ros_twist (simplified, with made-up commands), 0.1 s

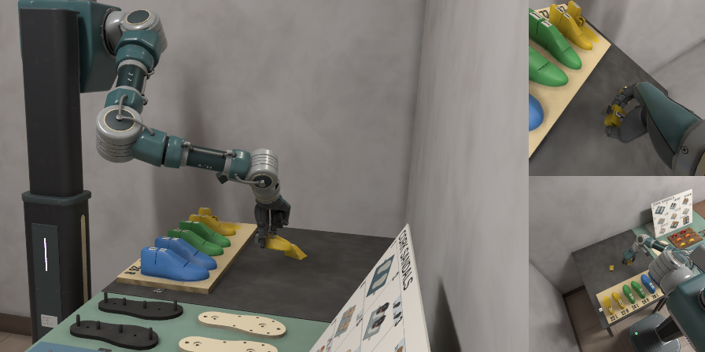R 2 -518 84, -1 -1 -100, 100 -3 -1, 41, tips 15 17 125, 23 72 125, 6 74 125, -10 41 57, -21 40 52. Base. Camera -1208 -785 511, 95 22 -21, 23 -97 4

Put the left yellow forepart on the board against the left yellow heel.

twist: {linear: {x: 0.189, y: 0.146, z: -0.004}, angular: {x: 0.00, y: 0.00, z: 0.00}}
gripper: {position: 0.026}
thumb: {thumb_x: 0.000, thumb_y: 0.000, thumb_z: 0.000}
index: {index_x: 0.000, index_y: 0.000, index_z: 0.000}
middle: {middle_x: 0.000, middle_y: 0.000, middle_z: 0.000}
ring: {ring_x: 0.000, ring_y: 0.000, ring_z: 0.000}
little: {little_x: 0.000, little_y: 0.000, little_z: 0.000}
cmd_vel: {linear: {x: 0.000, y: 0.000}, angular: {z: 0.00}}
